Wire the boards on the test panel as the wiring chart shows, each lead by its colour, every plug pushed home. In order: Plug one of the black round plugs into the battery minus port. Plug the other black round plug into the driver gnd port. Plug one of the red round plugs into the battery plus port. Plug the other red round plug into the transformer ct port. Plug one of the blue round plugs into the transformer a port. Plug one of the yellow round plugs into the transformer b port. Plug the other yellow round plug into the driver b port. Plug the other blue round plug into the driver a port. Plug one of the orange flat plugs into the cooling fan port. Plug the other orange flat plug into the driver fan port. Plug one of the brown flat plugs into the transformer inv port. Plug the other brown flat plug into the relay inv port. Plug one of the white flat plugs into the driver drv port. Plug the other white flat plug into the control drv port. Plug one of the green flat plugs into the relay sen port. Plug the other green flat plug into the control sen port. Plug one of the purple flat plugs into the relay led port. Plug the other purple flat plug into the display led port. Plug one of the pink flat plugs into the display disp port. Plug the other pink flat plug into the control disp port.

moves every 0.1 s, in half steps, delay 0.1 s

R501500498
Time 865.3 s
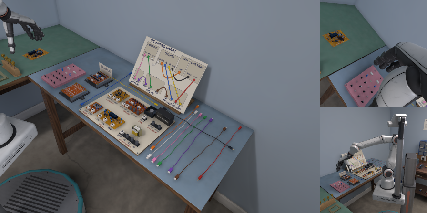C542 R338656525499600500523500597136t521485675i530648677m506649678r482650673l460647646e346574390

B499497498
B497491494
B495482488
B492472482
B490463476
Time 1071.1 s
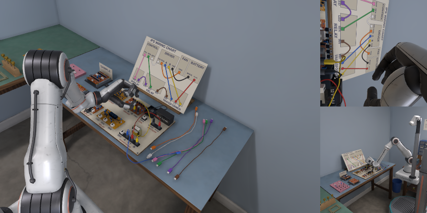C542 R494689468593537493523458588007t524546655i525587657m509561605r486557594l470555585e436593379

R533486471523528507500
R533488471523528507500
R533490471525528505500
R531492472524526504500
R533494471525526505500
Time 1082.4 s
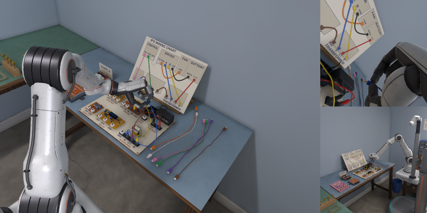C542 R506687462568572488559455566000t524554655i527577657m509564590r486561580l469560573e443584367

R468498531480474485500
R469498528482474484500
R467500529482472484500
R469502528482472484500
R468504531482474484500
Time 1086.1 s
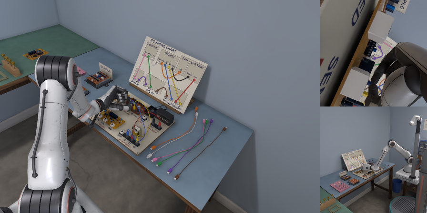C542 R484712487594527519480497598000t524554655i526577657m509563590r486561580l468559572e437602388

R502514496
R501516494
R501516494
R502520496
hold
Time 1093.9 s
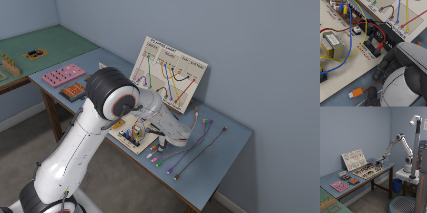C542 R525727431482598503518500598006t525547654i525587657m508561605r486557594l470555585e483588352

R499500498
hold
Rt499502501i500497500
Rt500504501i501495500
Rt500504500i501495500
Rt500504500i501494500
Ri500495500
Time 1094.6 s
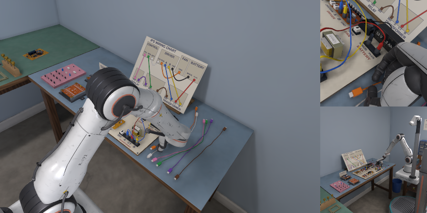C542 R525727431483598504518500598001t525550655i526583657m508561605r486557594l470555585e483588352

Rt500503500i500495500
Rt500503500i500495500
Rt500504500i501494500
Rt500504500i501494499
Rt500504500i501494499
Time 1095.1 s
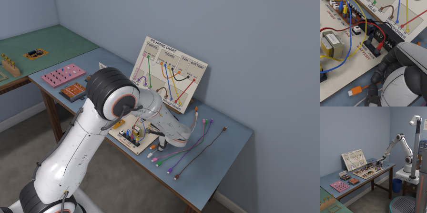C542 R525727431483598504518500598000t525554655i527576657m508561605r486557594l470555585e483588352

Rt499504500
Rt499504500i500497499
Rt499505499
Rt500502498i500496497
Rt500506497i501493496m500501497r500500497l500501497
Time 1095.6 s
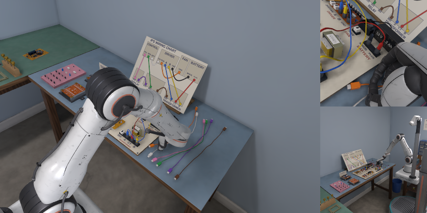C542 R525727431483598504518500598000t525557655i527573658m508561605r486557594l470555585e483588352

Rt501509495i502490494m501500495r500500496l501500496
Ri502490494r500500496l501501496
Rm500500495r500500496l501501496
Rm500500495r500500496
Rr500500496l500501497
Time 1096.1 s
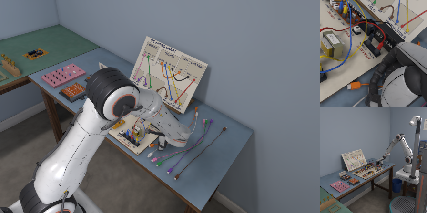C542 R525727431483598504518500598000t525556655i527573657m509562597r486557587l470557578e483588352

Rm500500496r499501496l500501497
Rm500500496r499501496l500501497
Rm500500496r500501496l500501497
Rm500501496r500501497l500501497
hold
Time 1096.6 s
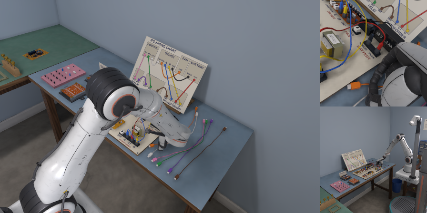C542 R525727431483598504518500598000t525556655i527573657m510562592r486558582l469558574e483588352

Rm500502498r499502498
hold
R499498498r499502499
R499490498r500502499
R499480498
R500474497t501507497i502493496
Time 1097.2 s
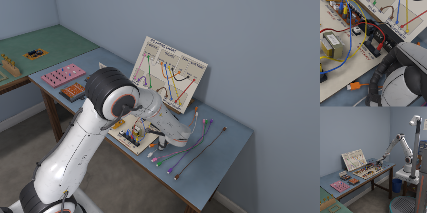C542 R525726431482598504518500598000t525556655i527573657m510564589r486561580l469559573e482587352

R500470497t500504498i501495497
R500468497
R503468497500498500500
R505478496500488500500m500500501r500500501
R505486496500476500500
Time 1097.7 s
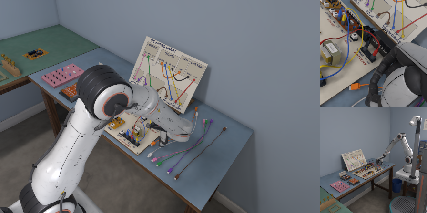C542 R526719430483598504516499599000t525556655i527573657m510564589r486561580l469559572e479584349

R507490497500470500500t500505498i501494497
R509490495498470501500
R509490495500470503500t500506497i501493496r499500499
R509492495501470502500t501507496m500500499
R509492495500472500500t501508496i502492495
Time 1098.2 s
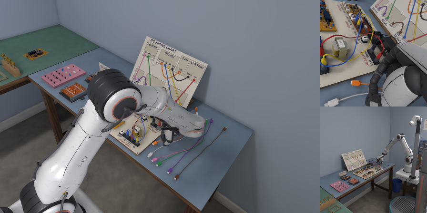C542 R528716429482598498489500599000t525556655i527573657m510564590r486561580l469559573e484588351

R509492495500472500500i502491494
R511494494500470500500t501510495i502490494
R511498494500470500500
R510498497500470500500
R510498497500472503500
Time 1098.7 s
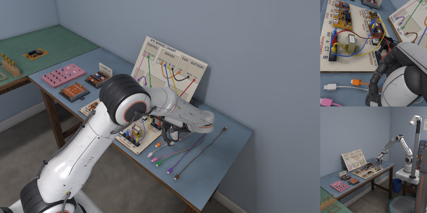C542 R531715428484599494461500592000t525556655i527572657m510564589r485561580l469559573e490593354

R510500497500472503500
R512502496500472500500
R515508493500482500500
R518514490500492500500
R515518493
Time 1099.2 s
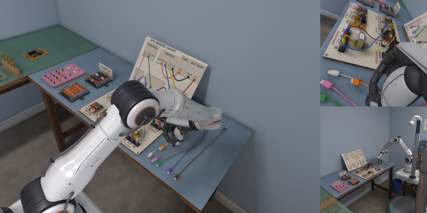C542 R535717427486598491442499581000t525556655i527572657m510564589r485561580l469559573e497600358

R509520495t501507497i502493496
R503512497t500504498i501495497
R499504498
Rm500500501
hold
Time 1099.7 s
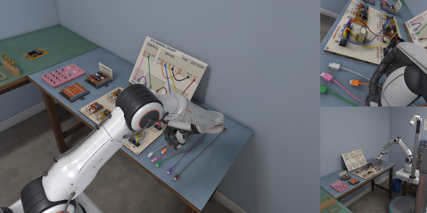C542 R537720426485598491442499581000t525556655i527573657m510564589r485561580l469559573e498602359

hold
R500508500
R503518500500498500500
R503522500
R501520502r500500501
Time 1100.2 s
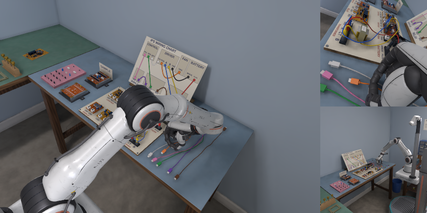C542 R537723426485598490441499581000t525556655i527573657m510564590r485561580l469559573e500604360

R501518502
R501516502
hold
hold
hold
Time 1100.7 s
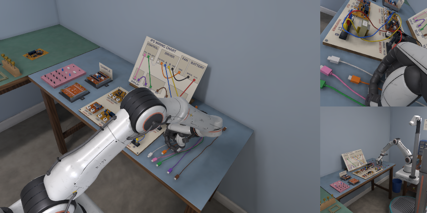C542 R538727427485598490441499581000t525556655i527573657m510564590r485561581l469559573e501607361

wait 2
Rl500500501
Rt500501499i500500498m499500503r500499502l501499502
Rt500494500i499509499m499500506r500500505l501498507
Rt499490500i498514500m499498514r500498506l501497509
Rt500490500i499513500r500497510
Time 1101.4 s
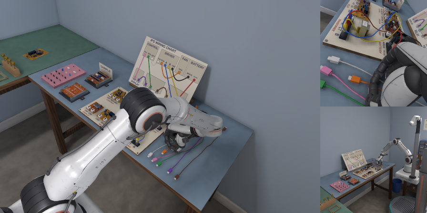C542 R538727427486598490441499581000t525555654i526575656m509563593r486560583l469558576e501606361

Ri499507500l501499505
Rm500500503
Rr500500502l501500502
hold
hold
hold
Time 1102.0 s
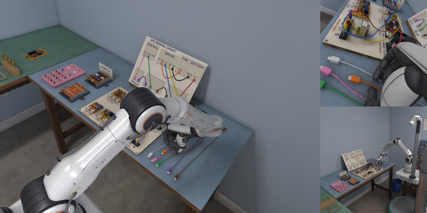C542 R538727427486598490441499581008t524545654i525588656m509561605r486557594l470555585e501606361

hold
R499498498500498500500
R499492498495492504500
R500484500489484509500
R500480500487480513500
R499482498486478514500
R498482494486478514500
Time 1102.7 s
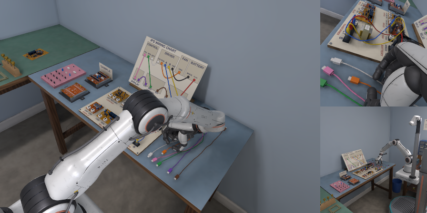C542 R538724427482597483433500575008t525545654i525588656m509561605r486557594l470555585e503611364

R497484493484480513500
R496488488486480511500
R495490484487480513500
R493488469489488509500
R491488461495494504500
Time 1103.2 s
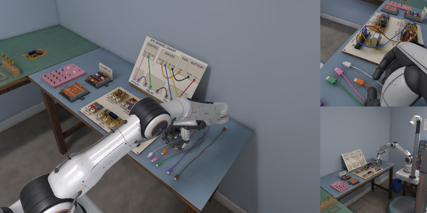C542 R537720424476591468420500560008t525545654i525588656m509561605r486557594l470555585e507623370

R492490471498498501500
hold
R499498498
hold
R496500498500502500500
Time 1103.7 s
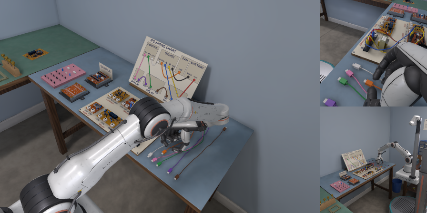C542 R535718418475590465418500558008t525545654i525588656m509561605r486557594l470555585e506621368

R484512500500512500500
R474526500501520502500
R477532500501518502500
R487530500501512502500
R494526499500506500500
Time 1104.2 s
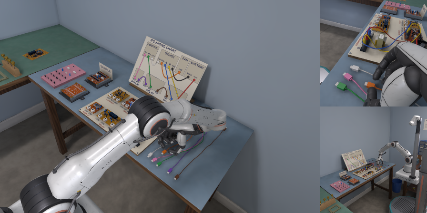C542 R531723419471590467425500566008t525545654i525588656m509561605r486557594l470555585e506618367

R496522498
R497510500
hold
Rt499500501
hold
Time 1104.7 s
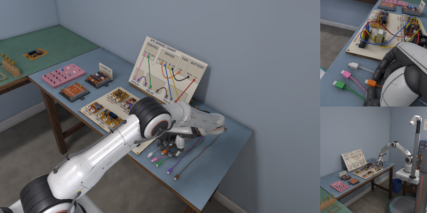C542 R531727419470590468427500568008t525545654i525588656m509561605r486557594l470555585e506619367

Rt499502501i500498500
Rt499505500i501495500
Rt499500500
R496504498t499499500i500495500
Ri500495500
Rt499499501i500495500
Ri501495500
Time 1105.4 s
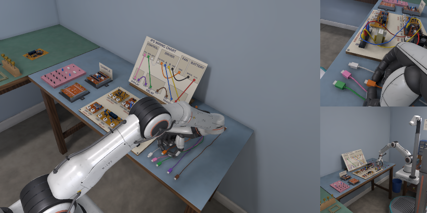C542 R531727419470590468427500568004t525545653i526581657m509561605r486557594l470555585e506619367

Ri501495500
Ri501495500
Rt499503500i500498499
Rt500509498i501493496m500500497r500500497l500501497
Rt500514496i502489493m500499495r500500496l501500496
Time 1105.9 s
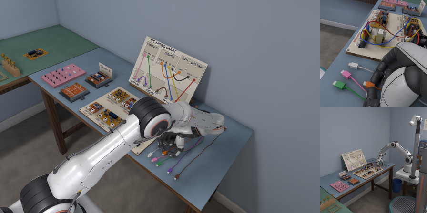C542 R531727419470590468427500568002t525546654i527577657m509561605r486557594l470555585e506619367

Rt500515495i502488493r500500496l501501496
Ri502488493m500500495r500500496l501501496
Rm500500495r500500496l501501496
R496506501t501515495r500501496
Ri503487493m500500496r500501496l500501497
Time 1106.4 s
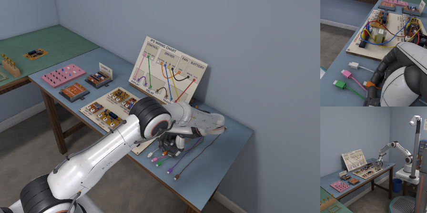C542 R531727419470590468427500568000t525547654i526576657m509561598r486557587l470557579e506619367

Rm500500496r500501496l500501497
R494504499501500502500
Rm500501496r500501497l500501497
hold
R499498498500500500500m500502498r499502498l500501498
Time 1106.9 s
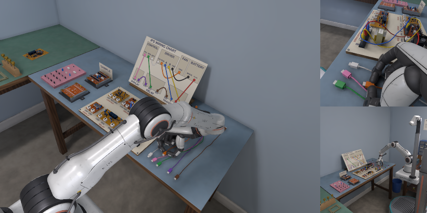C542 R531727419470590468427500569000t526548654i530576657m509561592r486558582l469558574e506619367

R497494500
R496492501501500502500i500486492m500502499r499502498
R497486503
R501480502
R504478505t502513494i494490493
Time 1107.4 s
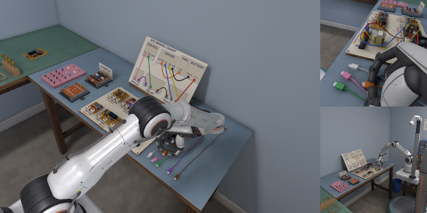C542 R531726419470590469427499569000t524548655i535574657m509564589r485560580l469559572e506619367

R505478506t502509496i492494496m500500499r500501499
R504486505t502507497i493495496
Ri498493496
Rt501507497i501492495
Rt500507497i502491495
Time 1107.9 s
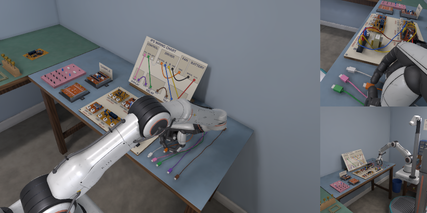C542 R532722421470590469427499569001t524548655i526576658m509564588r486561579l469559572e506618367

R500498500
R509498508497500500500
R517498517496498498500
R522498521495496497500t499507497m500500501
R521498519495496497500t499508497
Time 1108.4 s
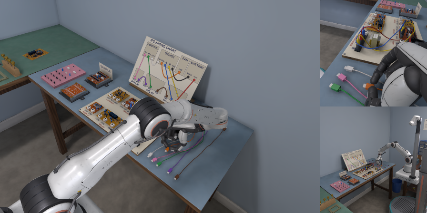C542 R534722422470590467427501568001t523548655i527576657m509564588r486561579l469559572e506621368

R521496519495498497500t499507497
R518498519496498498500i501492496
R517500517497498500500
R516504513497498500500t501508496i501492495
R514508511i502492495
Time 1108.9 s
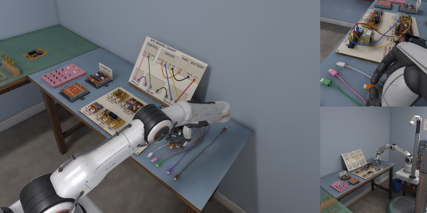C542 R540721428472588462425505566001t521548655i526575657m509564589r486561579l469559572e509632372

R510512510
R509514508t501508497
R508512507i501493496
R505508503
hold
